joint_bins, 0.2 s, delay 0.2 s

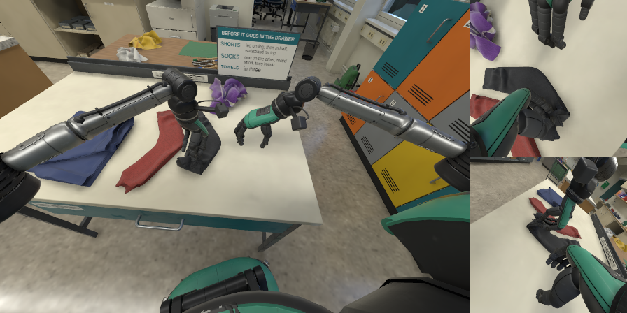R joints 62 70 -55 114 93 -60 -27, 478 -202 850, -1 -1 -100, 46 89 -1, 54, tips 15 12 125, 21 81 125, 4 81 125, -13 82 122, -27 83 110. L joints 85 15 -78 82 72 -94 25, 482 -10 828, -45 37 -82, -63 52 58, 0, tips 19 -44 122, 21 -58 126, 4 -54 125, -13 -50 122, -27 -51 110. Torso joints 188. Base. Head -17 41. Camera 163 -25 1226, 58 -22 -79, -29 -96 6

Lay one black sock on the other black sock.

128 128 128 128 128 128 128 142 128 128 128 128 128 128 128 128 128 128 128 128 128 128 128 128 126 128 125 128 127 127 0 128 128 128 128 128 128 128 128 128 128 128 128 128 128 128 128 128 128 128 128 128
